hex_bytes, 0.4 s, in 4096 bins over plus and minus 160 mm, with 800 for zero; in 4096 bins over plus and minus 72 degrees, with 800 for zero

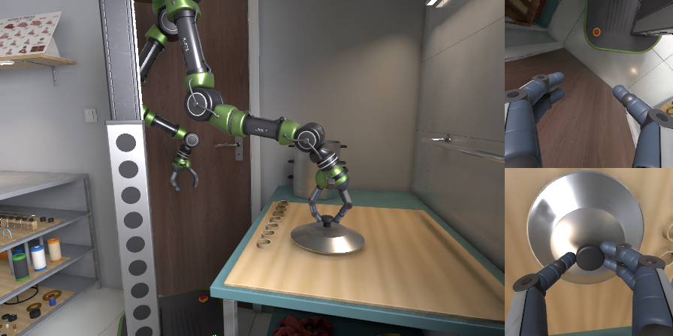R 212 283 767, -7 100 1, -97 -7 21, 33, tips 0 -25 145, 12 24 146, -12 26 147. L -333 331 1353, 14 99 5, -93 15 -33, 64, tips 0 41 145, 12 -40 146, -12 -40 146. Base. Camera 1163, 0 18 98, 100 1 0

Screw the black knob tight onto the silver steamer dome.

7F180A7FB7FA84241699680079C80180085C8008008478018008008008008008007DE800800800800800800800800800800800800
